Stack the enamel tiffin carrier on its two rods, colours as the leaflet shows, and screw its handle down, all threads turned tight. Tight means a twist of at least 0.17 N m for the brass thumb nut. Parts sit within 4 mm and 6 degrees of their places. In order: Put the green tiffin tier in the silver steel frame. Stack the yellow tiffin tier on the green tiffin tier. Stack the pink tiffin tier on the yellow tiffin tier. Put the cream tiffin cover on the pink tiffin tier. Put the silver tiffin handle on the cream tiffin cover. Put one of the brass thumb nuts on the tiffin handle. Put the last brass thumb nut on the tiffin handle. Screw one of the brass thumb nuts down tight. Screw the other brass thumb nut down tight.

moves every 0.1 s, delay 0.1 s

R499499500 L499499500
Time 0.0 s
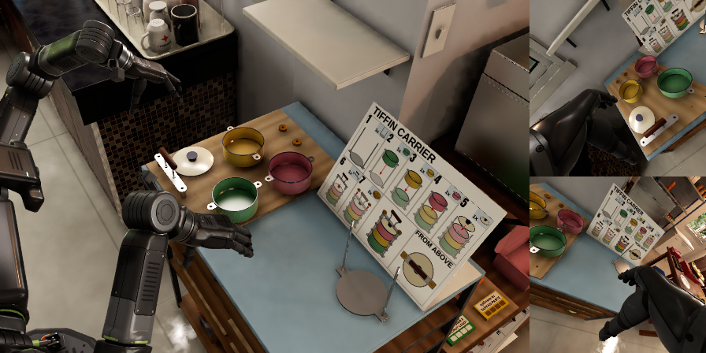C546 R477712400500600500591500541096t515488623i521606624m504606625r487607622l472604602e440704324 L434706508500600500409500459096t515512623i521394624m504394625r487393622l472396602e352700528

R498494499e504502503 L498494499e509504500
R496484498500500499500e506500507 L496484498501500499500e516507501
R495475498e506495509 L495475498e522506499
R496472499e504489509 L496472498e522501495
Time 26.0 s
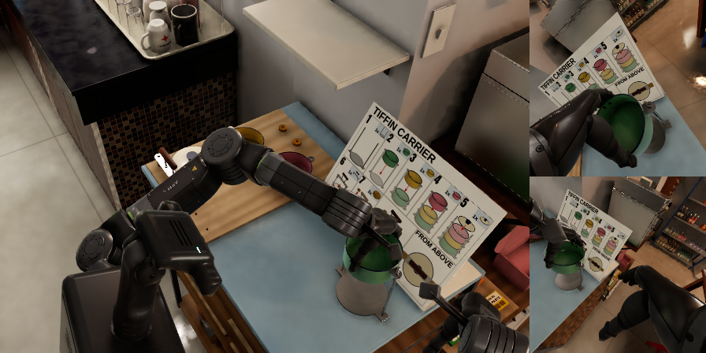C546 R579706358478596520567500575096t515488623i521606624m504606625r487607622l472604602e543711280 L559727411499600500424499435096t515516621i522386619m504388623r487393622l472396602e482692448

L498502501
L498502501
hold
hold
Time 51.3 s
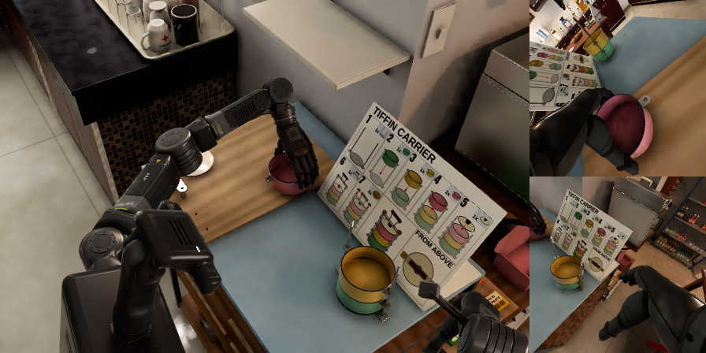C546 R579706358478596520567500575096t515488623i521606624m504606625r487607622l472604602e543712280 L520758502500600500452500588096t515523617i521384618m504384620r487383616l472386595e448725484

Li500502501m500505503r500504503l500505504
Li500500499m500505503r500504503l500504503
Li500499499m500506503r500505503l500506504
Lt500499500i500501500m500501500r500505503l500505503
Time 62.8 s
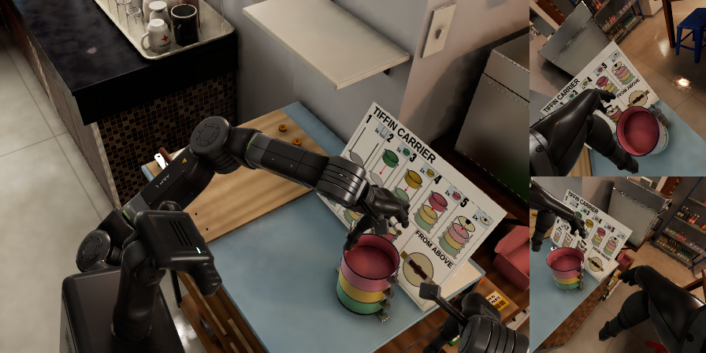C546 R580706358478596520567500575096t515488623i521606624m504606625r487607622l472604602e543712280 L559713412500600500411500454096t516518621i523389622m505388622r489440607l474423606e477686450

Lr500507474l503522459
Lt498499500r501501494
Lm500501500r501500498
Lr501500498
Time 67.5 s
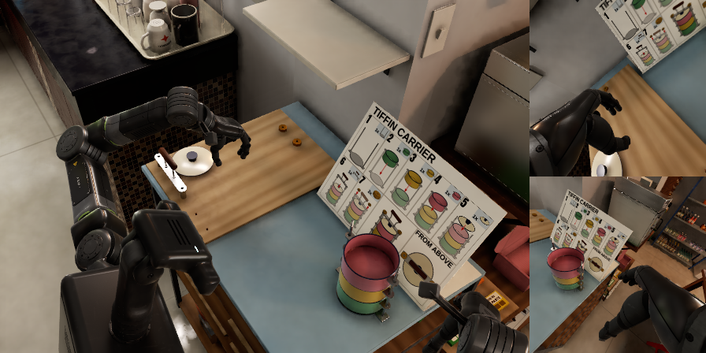C546 R579706358478596520567500575096t515488623i521606624m504606625r487607622l472604602e543711280 L476736493500600499414500449050t515486624i524421625m506421625r490460566l479461560e384726482

L460519538501498500500e470519484
L460519537e474518484
Re500501501 L462520535500499500500e479517485
L465518532500499500500
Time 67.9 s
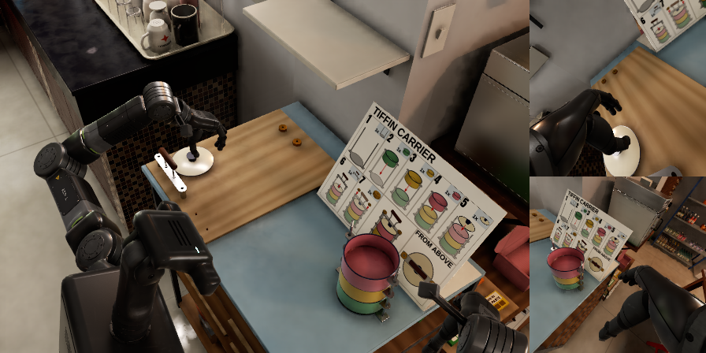C546 R579706358478596520567500575096t515488623i521606624m504606625r487607622l472604602e543712281 L460744509500600500415500448050t515486624i524421625m506421625r490460566l479461560e373733475

L472515524
L480511516
L491505508501499500500
hold
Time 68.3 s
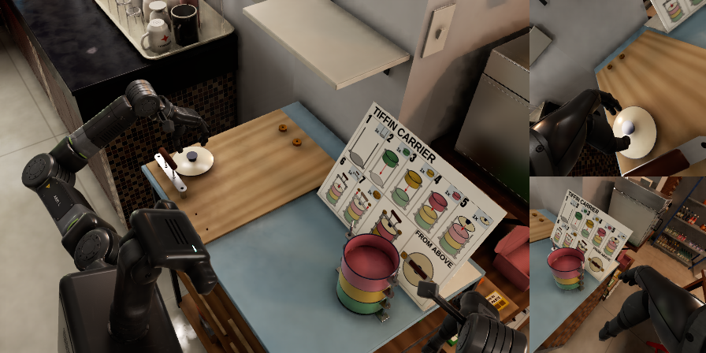C546 R579706358479596519567500575096t515488623i521606624m504606625r487607622l472604602e543712281 L450750518500600499415500447050t515486624i524421625m506421625r490460566l479461560e369736471

hold
hold
hold
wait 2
L501497498
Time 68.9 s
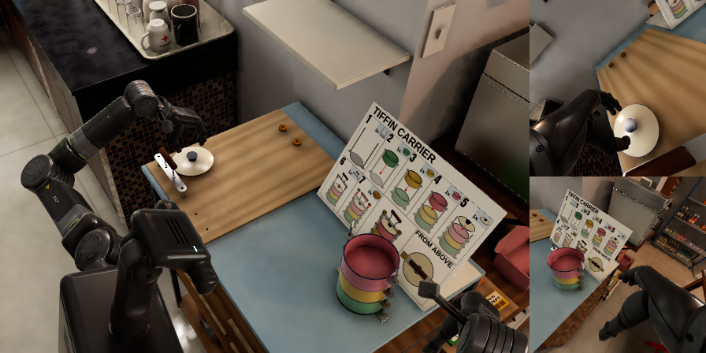C546 R579706358479596519567500575096t515488623i521606624m504606625r487607622l472604602e543712281 L450751519500600500416500446050t515486624i524421625m506421625r490460566l479461560e369736471

L501497497
hold
hold
hold
L499506499
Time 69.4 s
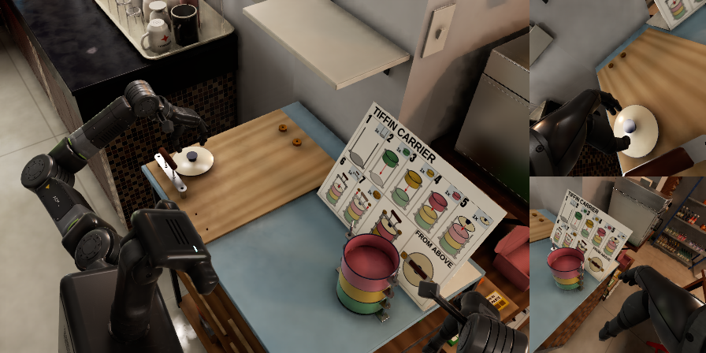C546 R579706358478596520567500575096t515488623i521606624m504606625r487607622l472604602e543712281 L450750518500600500416500446050t515486624i524421625m506421625r490460566l479461560e369736471

L500514499
L500518499500500501500
L499517499
L499514498
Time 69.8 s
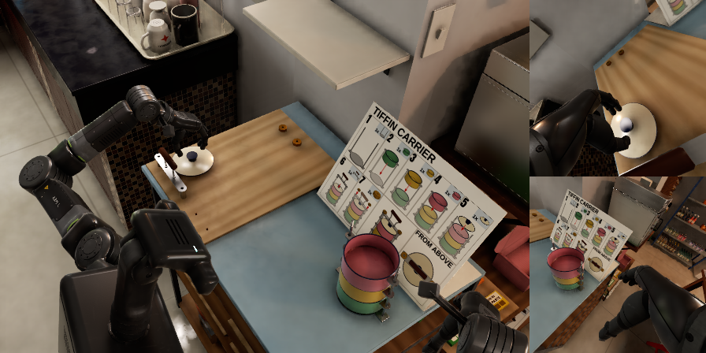C546 R579706358478596519567500575096t515488623i521606624m504606625r487607622l472604602e543712281 L450756518499600500416499446050t515486624i524421625m506421625r490460566l479461560e367736470

L499511498
L500506499
hold
hold
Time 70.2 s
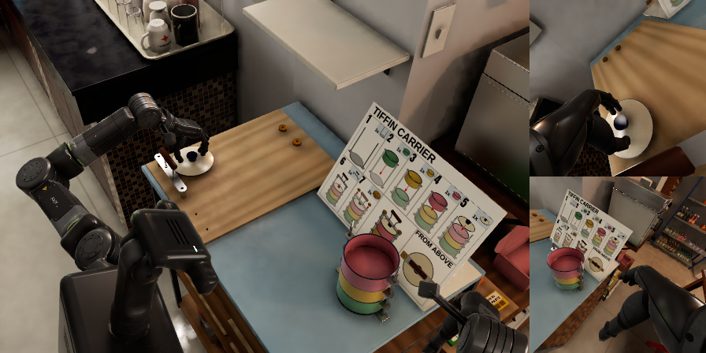C546 R579706358479596520567500575096t515488623i521606624m504606625r487607622l472604602e543712281 L450760518499600500416499446050t515486624i524421625m506421625r490460566l479461560e366736469

hold
Lt500497500i500502500m500503500
Lt500495500i500505500m500505500
Lt500495500m500505500
Lt500496500i500504500m500505500
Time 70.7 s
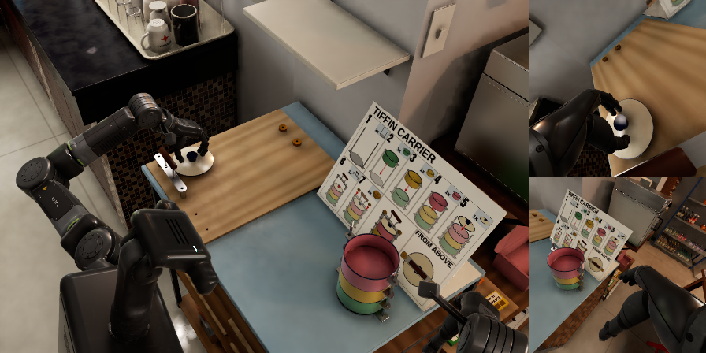C546 R579706358478596520567500575096t515488623i521606624m504606625r487607622l472604602e543712281 L450760518499600500416499446042t515482624i523425625m506425625r490460566l479461560e366736469

Lt500496500i500504500m500505500
Li500504500m500505500
Lt500497500i500504500m500505500
Lt500496500i500504500m500505500
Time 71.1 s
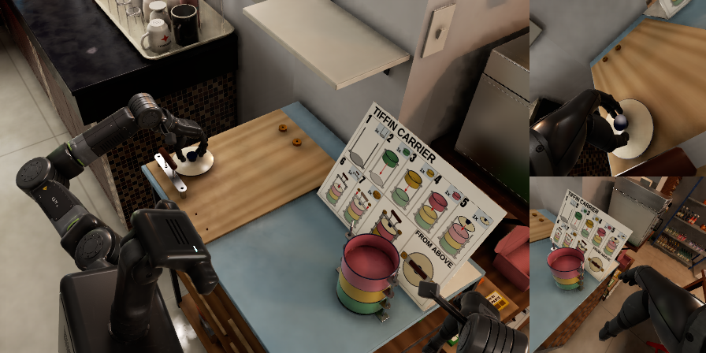C546 R579706358478596520567500575096t515488623i521606624m504606625r487607622l472604602e543712281 L450760518499600500416499446034t515478624i523429625m506431625r490460566l479461560e366736469

Li500504500m500505500
Lt500496500i500504500m500505500
Lt500496500i500504500m500501500
Lt500501500i500504500m500499500
Lt500496499i500501500m500503499r500500499l500500499
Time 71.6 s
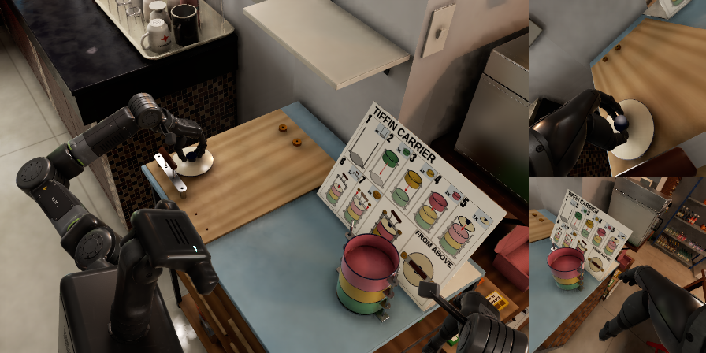C546 R579706358478596519567500575096t515488623i521606624m504606625r487607622l472604602e543712281 L450760518499600500416499446028t515476625i524434626m506434626r490460566l479461560e366736469

Lt501490498i499503499m500506498r500500497l500500497
L499497498t501487498i499503499m500507498l501500497
L500492498t501491498m500504499r500500497e503503502
L503485496t500492498i500505499m500503499r500500497l501499497
L512478491t500494498
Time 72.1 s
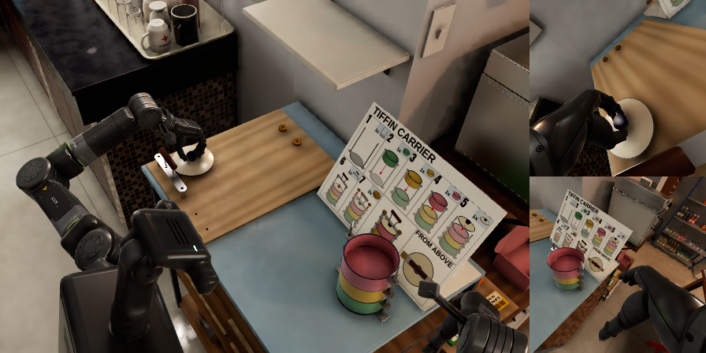C546 R579706358479596520567500575096t515488623i521606624m504606625r487607622l472604602e543712281 L450759518499600500416499446021t516472624i523434625m506438625r490460563l479461557e367737470

L523472483t500492498i499507498m500505499r500500497
L532469476t501490498i499508498r500500497l500500498
L538469471t501488497i499508498m500506498l500500498
L541470469t501486497i499508498r500499497l500500498
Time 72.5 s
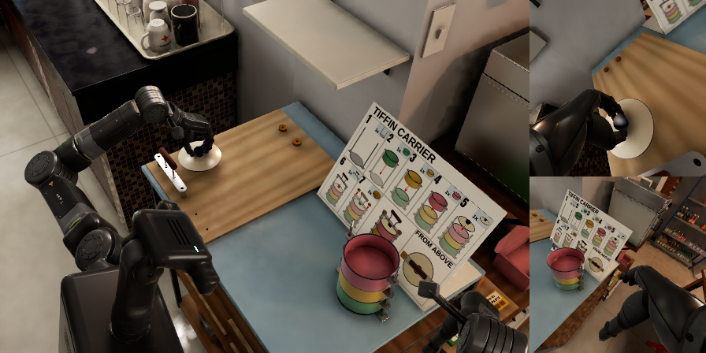C546 R579706358479596520567500575096t515488623i521606624m504606625r487607622l472604602e543712281 L460748511499600500416499446020t515472624i523435625m506439625r490460559l479460554e375732476

L541472468l500499498
L541473467t502485496i499508498m499506498
L541473467i499509498r500499499
L541474467
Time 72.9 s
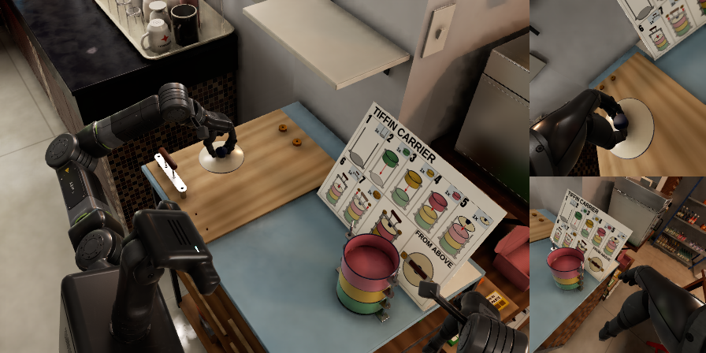C546 R579706358478596519567500575096t515488623i521606624m504606625r487607622l472604602e543712281 L477738499499600500416499446019t515471624i524435625m506439625r490459557l478459552e389724484

L542475466e543474511
L542476465r499499499l500499499e544472508
L541476465e546471505
L541477465e548473502
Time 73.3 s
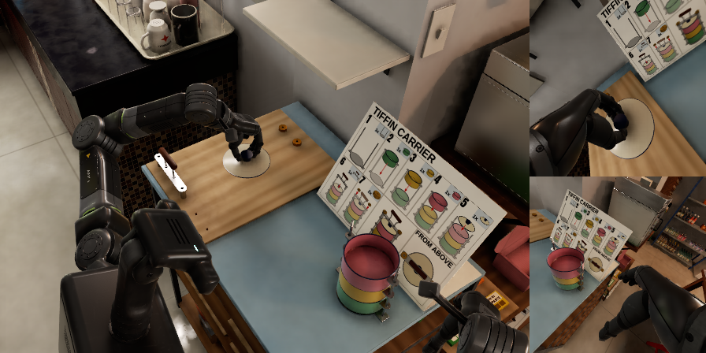C546 R579706358479596520567500575096t515488623i521606624m504606625r487607622l472604602e543712281 L492729487499600500416499446019t515471624i524435625m506440625r490458557l478459552e402716487

L543477464e550472498
L541478464e548472494
L540479463
L540480463
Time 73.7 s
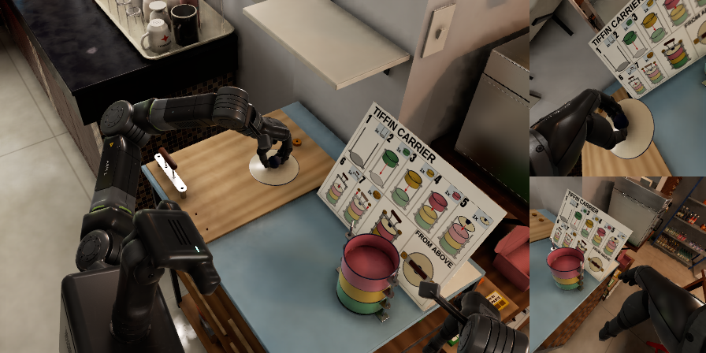C546 R579706358478596520567500575096t515488623i521606624m504606625r487607622l472604602e543712281 L512720471499600500416499446019t515471624i524435625m506440625r490458556l478458551e426702485

L540481462
L541482461
L540483461e545478476
L539484460
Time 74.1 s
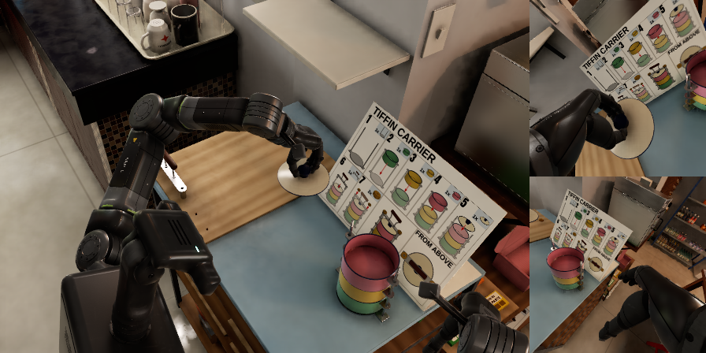C546 R579706358478596520567500575096t515488623i521606624m504606625r487607622l472604602e543712281 L528713456499600500416499446019t515471624i524435625m506440625r490458556l478458551e446693477

L537485459
L537487458
L536490457499500499500e540486464
L534493455
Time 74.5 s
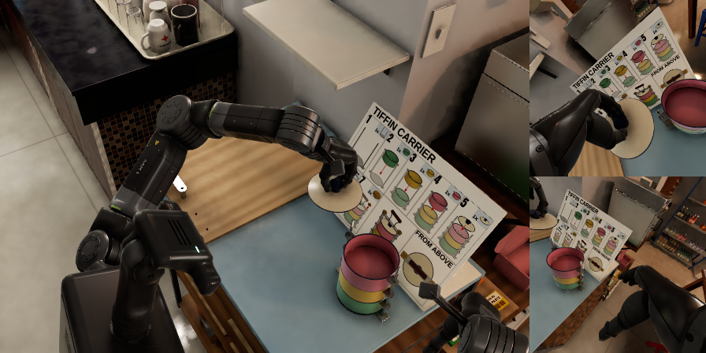C546 R579706358478596520567500575096t515488623i521606624m504606625r487607622l472604602e543712281 L544707439499600500416499446019t515471624i524435625m506440625r490458556l478458551e463686464

L531496453
L526501453
L520507455
L512509466e518499476
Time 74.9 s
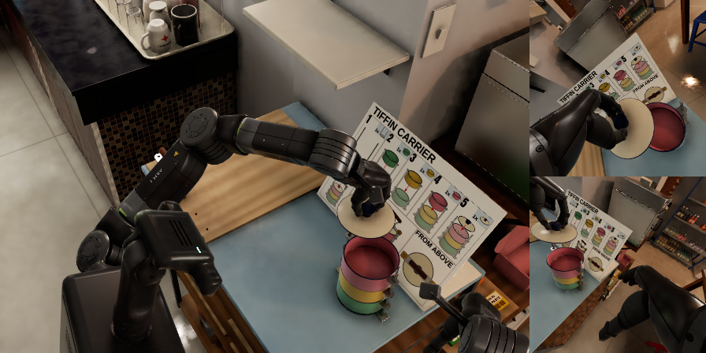C546 R580706358478596520567500575096t515488623i521606624m504606625r487607622l472604602e543712281 L557707420499600499416499446019t515471624i524435625m506440625r490458556l478458551e476684450

L505508477
L500504489
hold
L499499500500499500500
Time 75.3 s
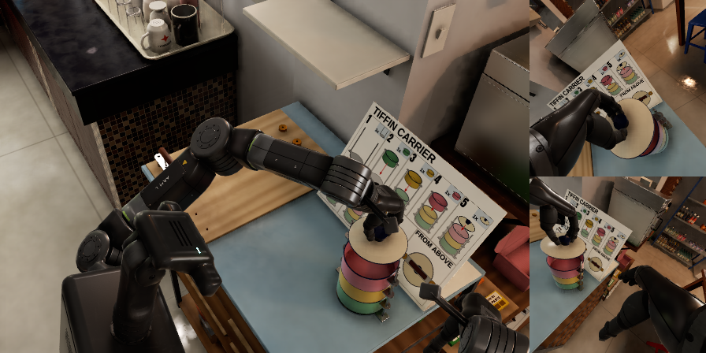C546 R579706358478596520567500575096t515488623i521606624m504606625r487607622l472604602e543712281 L559710411500600499416499446019t515471624i524435625m506440625r490458556l478458551e478684446

hold
hold
L496504504499500498500
L495511506499500497500i498510497m500504498r500499500
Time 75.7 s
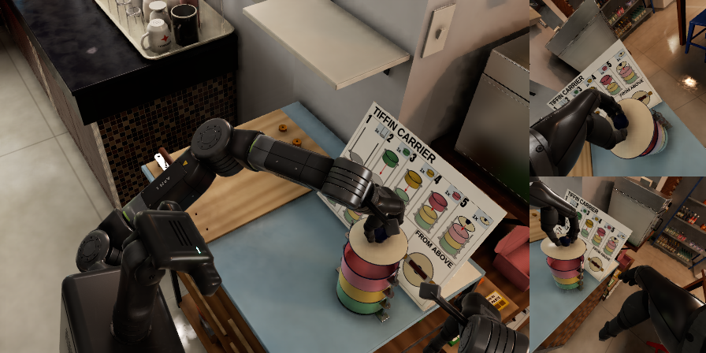C546 R580706358478596520567500575096t515488623i521606624m504606625r487607622l472604602e543712281 L560711411500600499416499446019t515471624i524435625m506440625r490458556l478458551e478684447

L496520506
L498524503
L499523500
L499518500
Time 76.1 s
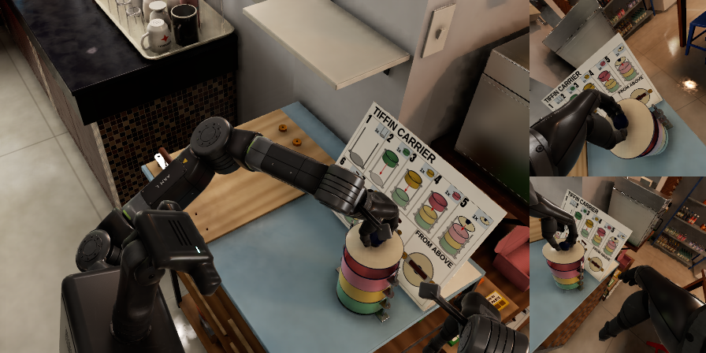C546 R580706358478596520567500575096t515488623i521606624m504606625r487607622l472604602e543712281 L559719413502600499416501446019t515471624i523435625m506440625r490457556l478458551e478689451

L498513500
L498509500
L498506501
L499505501
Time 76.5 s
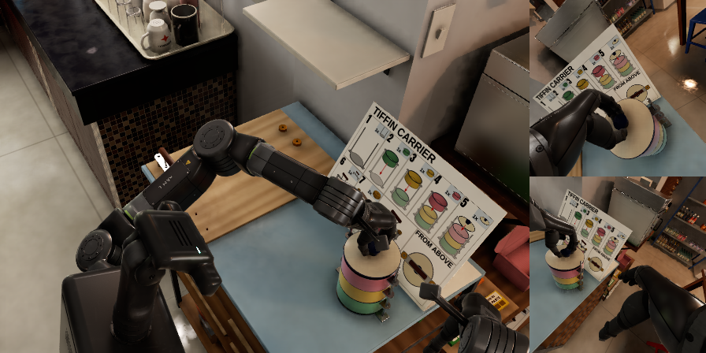C546 R580706358478596520567500575096t515488623i521606624m504606625r487607622l472604602e543712281 L559725413502600499416501445019t515471624i523435625m506440625r490457556l478458551e478691452

hold
L499500500
L498499500
hold
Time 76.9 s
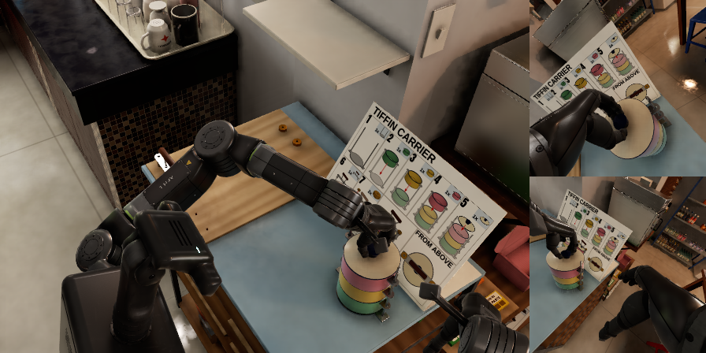C546 R580706358478596520567500575096t515488623i521606624m504606625r487607622l472604602e543712281 L559726413502600499416501446019t515471624i523435625m506440625r490457556l478458551e478692453

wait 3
L498499502
Le498497500
hold
L498499501
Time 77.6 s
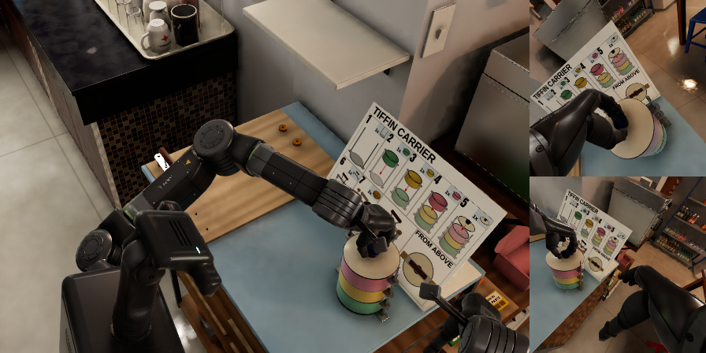C546 R580706358478596520567500575096t515488623i521606624m504606625r487607622l472604602e543712281 L559726413502600498416501446019t515471624i523435625m506440625r490457556l478458551e477691453

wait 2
Lt501492498i499505498m500502499
L498498501t500499500i500501500m500501500
Lt500501500i500499500m500499500
Lt500502500i500499500m500498500
Lt500502500i500498500m500497500
Lt500502500i500498500m500497500
Lt500507500i500492500m500488500r500501502l500501501
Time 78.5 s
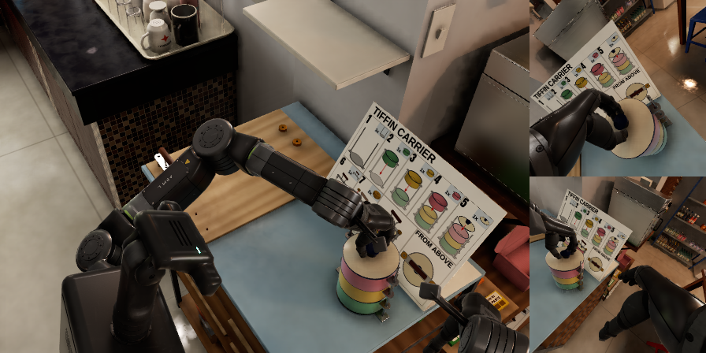C546 R580706358478596520567500575096t515488623i521606624m504606625r487607622l472604602e543712281 L558726413502600499416501445025t515474624i524432625m506437625r490457556l478458551e477690453

Lt500510500i500490500m500486500r500501504l501502505
Lt500508500i500492500r500503505l500502503
Lr500501506l501502506
Lt500498500i500501500m501500500r500502505
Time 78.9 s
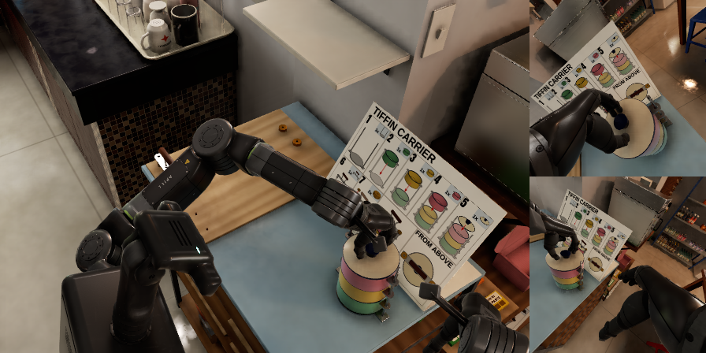C546 R580706358478596520567500575096t515488623i521606624m504606625r487607622l472604602e543712281 L558726413502600499416501446045t515483624i524423626m506423625r490459560l478460554e477690453

L499493500t500495500m500501500r500500505l501501504
L499484500t500490499i500504499m500504499r500500501l500500501
L492473505t500499500i500501500m500501500r500500501l500500501
L481467513t500502500i500501500m500502500r500500501
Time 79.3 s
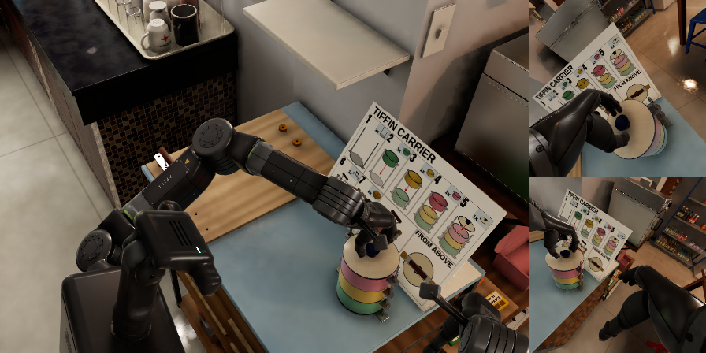C546 R580706358478596520567500575096t515488623i521606624m504606625r487607622l472604602e543712281 L558722413502600499416501446037t515477624i524425625m506425625r490460565l479461559e477688452

L468470523m500500501
L458479530
L453489534e461500535
L452495535e458502534
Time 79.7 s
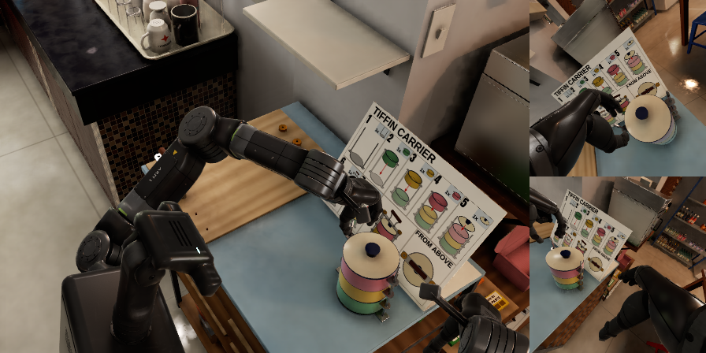C546 R579706358478596520567500575096t515488623i521606624m504606625r487607622l472604602e543712281 L545712423502600499416501446040t515480624i524425625m506425626r490460566l478461559e464686463

L451499535
L451501535
L452503534
L452504534
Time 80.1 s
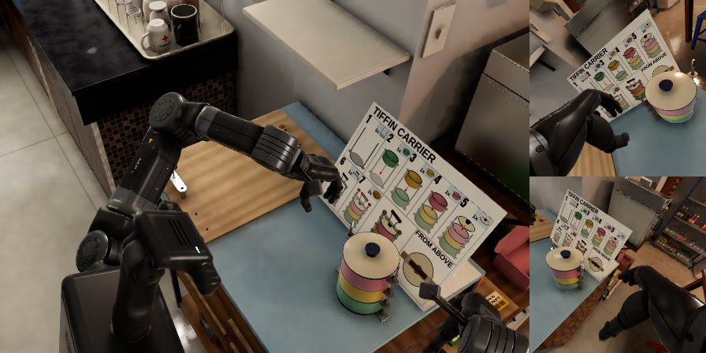C546 R579706358478596520567500575096t515488623i521606624m504606625r487607622l472604602e543712281 L526712437503600499416501446040t515480624i524425625m506425626r490460566l478461559e446690476

L452506534e450518523
L452507534
L452507534
L452508534
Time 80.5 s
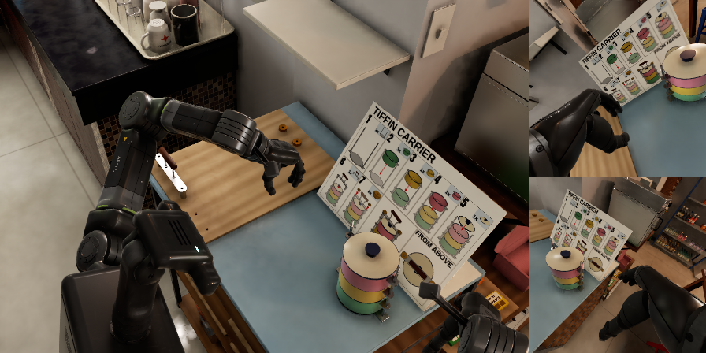C546 R579706358478596520567500575096t515488623i521606624m504606625r487607622l472604602e543712281 L507715451503600499416501446040t515480624i524425625m506425626r490460566l478461559e425699485

L452509534501500502500
L453510533
L453511533
L452511533
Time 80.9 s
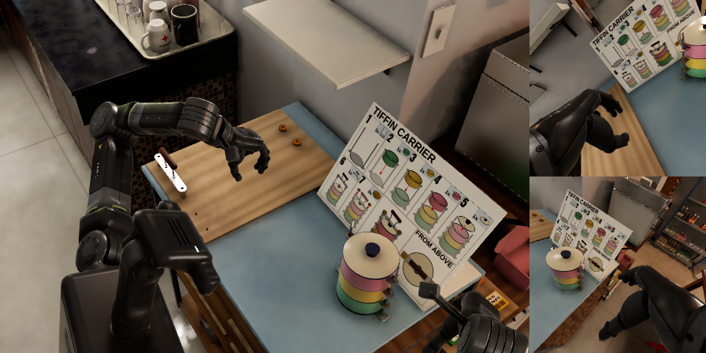C546 R579706358478596520567500575096t515488623i521606624m504606625r487607622l472604602e543712281 L488719464501600499416501446040t515480624i524425625m506425626r490460566l478461559e405711487

L453511533
L454512532
L453513532
L453513532
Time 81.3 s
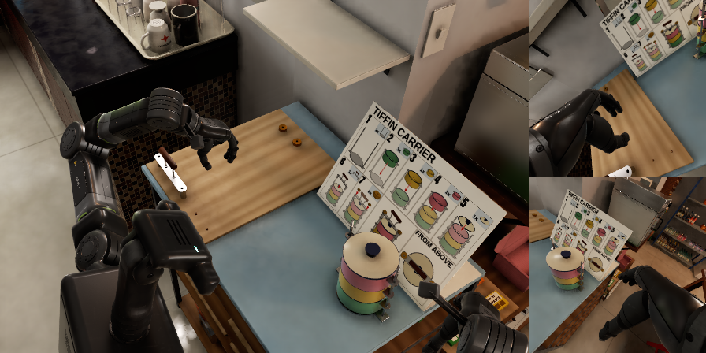C546 R579706358478596520567500575096t515488623i521606624m504606625r487607622l472604602e543712281 L469724478501600499416500446040t515480624i524425625m506425626r490460566l478461559e385724482

L453514532501500501500e465530479
Re499498499 L454515531e470531480
L455515530e474529479
L458514528e477522479
